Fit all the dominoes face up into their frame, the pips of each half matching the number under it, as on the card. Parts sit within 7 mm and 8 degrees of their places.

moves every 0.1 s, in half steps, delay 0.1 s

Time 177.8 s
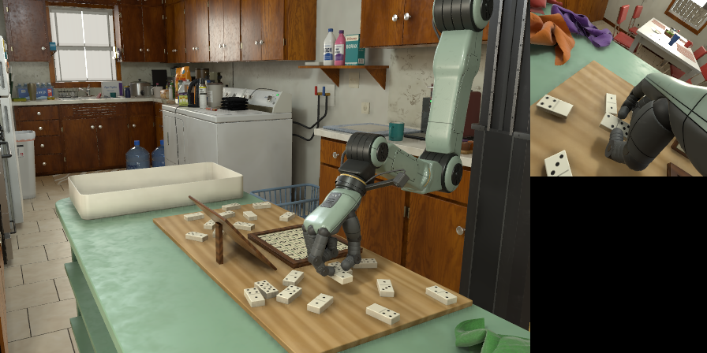C513 R534600469509599487415501448009t523535629i523575631m508552581r487548572e611569554

R491492533502536501500m500501497r500501497
R491496533502538501500
R490496532500536500500m500501498r500501498
R490498532501536498500
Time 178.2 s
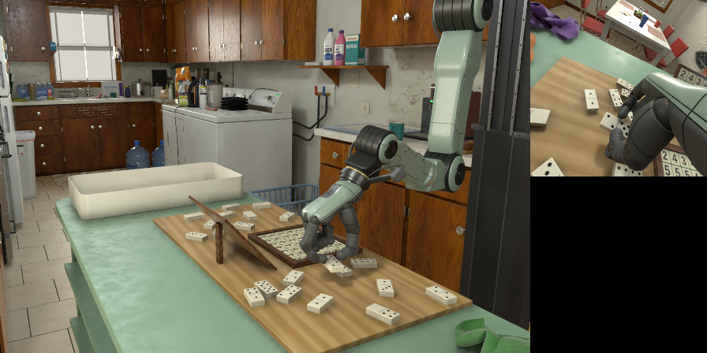C513 R532598476505599485404501473010t523535629i524575631m508553577r487550569e614569556

R490498532503536499500m500501499r499502499
R490498531502536501500
R491500533502536501500
R491500533502536501500
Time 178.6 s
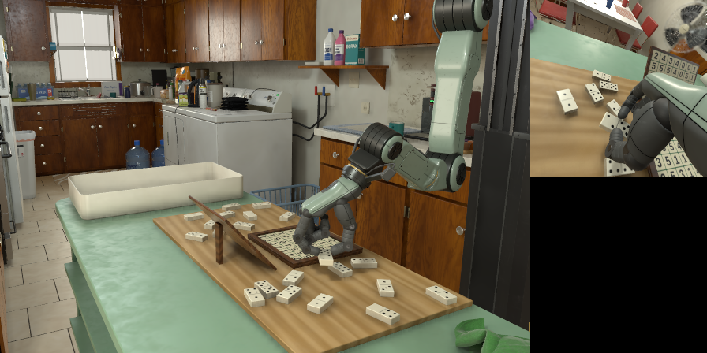C513 R530598483501599484400501501010t523535629i524575631m508554576r486552567e615569556

R492500531500536500500
R492500531500536500500
R490502531503536499500
R490502531503536499500
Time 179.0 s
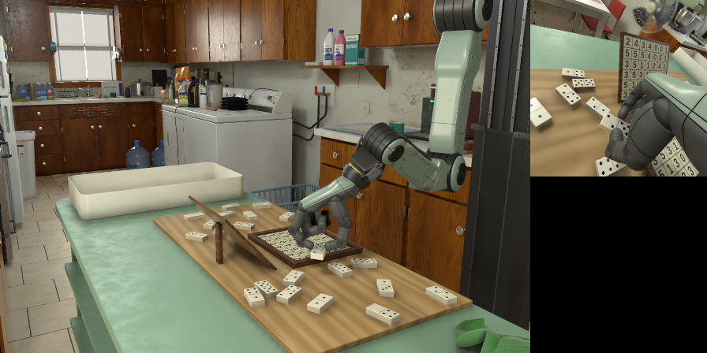C513 R528598491496599484404501529010t523535629i524575631m508554576r486552567e614569556

R490502531500536500500
R490502531500536500500
R492502531503536499500
R490504531503536499500
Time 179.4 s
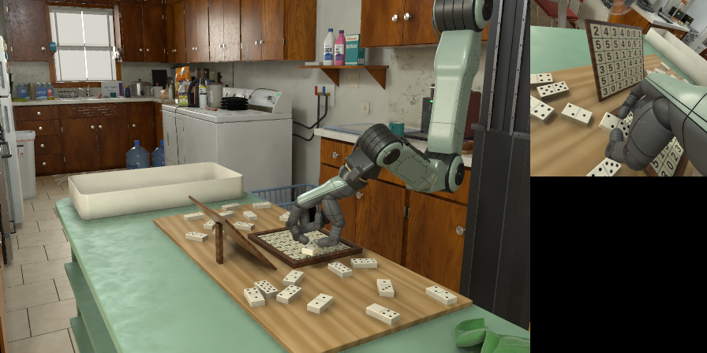C513 R525598498492599486416501555010t523535629i524575631m508554576r486552567e612569553

R490504531500536500500
R491506529500534500500
R492508525500532500500
R493508523502526501500
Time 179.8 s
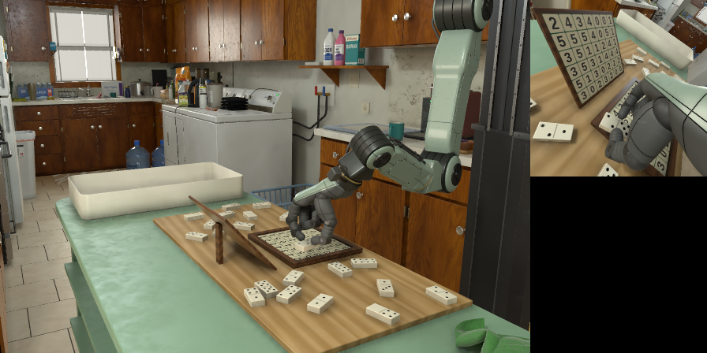C513 R523599504489599489435502576010t523535629i524575631m508554576r486552567e609568550

R495508519503520499500
R497510514501516498500
R496510509500512500500
hold
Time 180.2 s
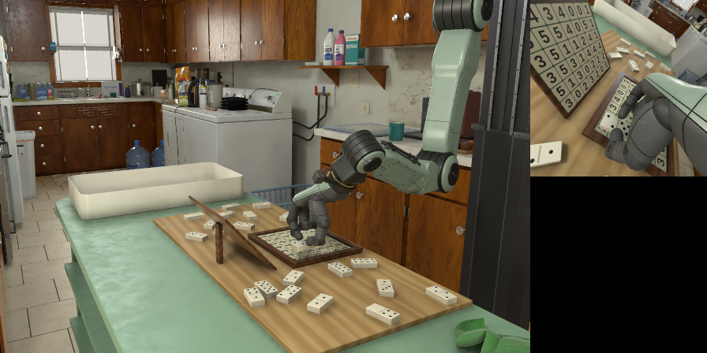C513 R522601509488599491449501586010t523535629i524575631m508554576r486552567e607567549

R499500502500502500500
R500500500
hold
hold
